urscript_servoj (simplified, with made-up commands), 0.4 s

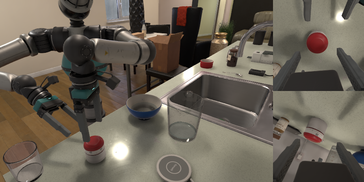R joints 76 45 -91 116 -122 28 1, 441 47 84, 41 75 -53, -91 28 -30, 80. L joints 85 27 -72 76 82 -104 -57, 489 118 117, -1 -1 -100, -97 24 1, 80. Torso joints 264. Camera 909 235 437, -89 3 -45, 6 100 -4
right: servoj([1.3214, 0.7937, -1.5947, 2.0230, -2.1347, 0.4819, 0.0135])
right: rq_move(0)
left: servoj([1.4873, 0.4789, -1.2516, 1.3215, 1.4357, -1.8236, -1.0014])
left: rq_move(0)
set_torso([0.264])

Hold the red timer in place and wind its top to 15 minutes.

right: servoj([1.0917, 0.8067, -1.4724, 1.9663, -2.2430, 0.3197, 0.1792])
